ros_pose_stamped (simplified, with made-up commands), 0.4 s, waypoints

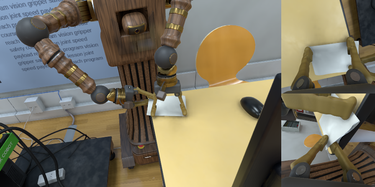R 414 12 758, -3 93 -36, 1 -36 -93, 1. L 504 55 756, 17 -4 -99, -21 -98 0, 100. Camera 964 -57 1207, -80 4 -60, 14 98 -13
right_pose: {position: {x: 0.4136, y: 0.0120, z: 0.7581}, orientation: {x: -0.823, y: -0.014, z: 0.011, w: 0.567}}
right_gripper: {position: 0.0015}
left_pose: {position: {x: 0.5036, y: 0.0550, z: 0.7556}, orientation: {x: 0.991, y: -0.105, z: 0.084, w: 0.009}}
left_gripper: {position: 0.1000}

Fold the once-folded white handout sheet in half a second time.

right_pose: {position: {x: 0.4123, y: 0.0124, z: 0.7620}, orientation: {x: -0.823, y: -0.015, z: 0.012, w: 0.567}}
right_gripper: {position: 0.0156}
left_pose: {position: {x: 0.5038, y: 0.0556, z: 0.7529}, orientation: {x: 0.991, y: -0.104, z: 0.084, w: 0.007}}
